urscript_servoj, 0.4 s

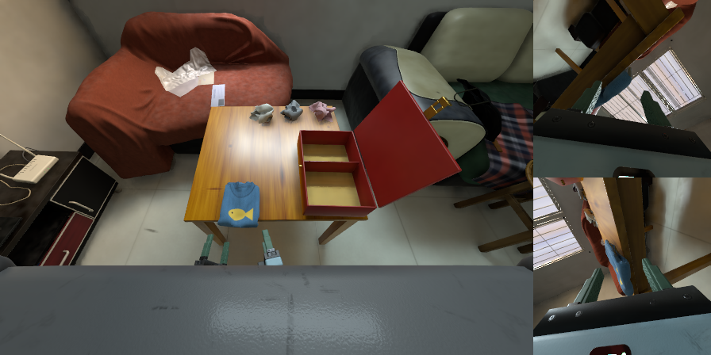R joints 41 19 -87 92 -68 -67 15, 352 4 568, 93 24 -29, -30 0 -95, 69. L joints 23 33 -65 92 -93 -63 66, 346 171 558, 99 -7 -13, 14 55 82, 70. Torso joints 331. Base. Head 0 58. Camera 207 0 1217, 53 0 -85, 0 -100 0
servoj([0.7113, 0.3273, -1.5201, 1.6052, -1.1872, -1.1654, 0.2627]) # right
rq_move(95) # right
servoj([0.3974, 0.5748, -1.1401, 1.6111, -1.6218, -1.1016, 1.1439]) # left
rq_move(93) # left
set_torso([0.331])
set_base([0.000, 0.000, 0.0000])
set_head([-0.0008, 1.0139])

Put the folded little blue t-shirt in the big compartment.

servoj([0.7103, 0.2310, -1.5553, 1.3897, -1.3759, -1.2189, 0.4169]) # right
servoj([0.4364, 0.5904, -1.1785, 1.5512, -1.6885, -1.1029, 0.9837]) # left
set_base([0.000, 0.000, -0.0003])
